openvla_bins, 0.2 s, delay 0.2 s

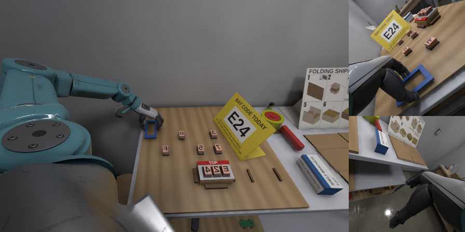R 535 385 273, 0 76 65, 76 -42 49, 96, tips 15 -12 123, 21 106 124, 4 106 125. L -111 56 725, 1 76 65, -100 4 -3, 52, tips 15 -10 124, 21 -77 125, 4 -77 125. Base. Head 49 41. Camera 553, 0 -76 -65

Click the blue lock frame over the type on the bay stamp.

128 128 128 128 128 128 255 128 128 128 128 128 128 128 128 128 150 127 100 126 155 148 99 128 128 128 128 128 128 128 128 128 128 128 128 128 128
